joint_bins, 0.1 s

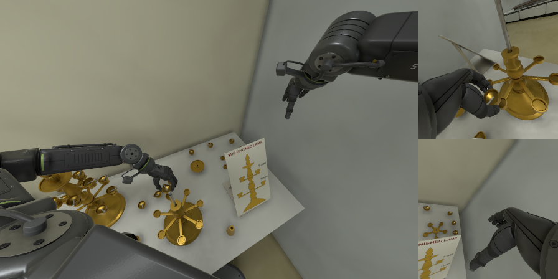R joints 131 29 -115 99 -90 66 -110, 556 -82 1206, 0 0 -100, 100 0 0, 81, tips 13 -10 103, 18 89 104, 3 90 105, -11 90 102, -24 88 86. L joints 52 87 -86 120 114 -41 -50, 316 271 893, -23 -11 -97, -43 90 0, 30, tips 13 -16 104, 20 -58 105, 6 -58 105, -8 -36 47, -18 -35 43. Torso joints 769. Base. Camera 130 27 1441, 66 22 -72, 32 -95 0

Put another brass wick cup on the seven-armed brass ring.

128 128 128 128 128 128 128 255 128 128 128 128 128 128 128 128 128 128 128 128 128 128 128 126 127 127 127 127 131 127 46 128 128 128 128 128 128 128 128 128 128 128 128 128 128 128 128 128 128 128
